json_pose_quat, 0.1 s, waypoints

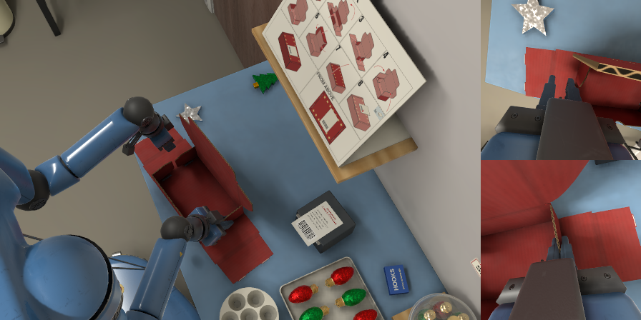R 433 -107 23, 60 -8 -80, -16 -99 -2, 6. L 469 167 79, 19 -3 -98, -17 -99 0, 23. Base. Camera 148 -522 1479, 28 32 -90, 71 -70 -3
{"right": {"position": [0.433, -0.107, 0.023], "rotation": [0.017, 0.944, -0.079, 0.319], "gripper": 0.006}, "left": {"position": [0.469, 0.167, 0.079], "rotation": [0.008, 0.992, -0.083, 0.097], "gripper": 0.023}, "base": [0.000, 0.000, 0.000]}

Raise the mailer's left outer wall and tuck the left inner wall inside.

{"right": {"position": [0.431, -0.110, 0.009], "rotation": [0.028, 0.945, -0.082, 0.317], "gripper": 0.000}, "left": {"position": [0.475, 0.233, 0.043], "rotation": [0.027, 0.996, -0.081, 0.002], "gripper": 0.057}, "base": [0.001, 0.000, -0.001]}
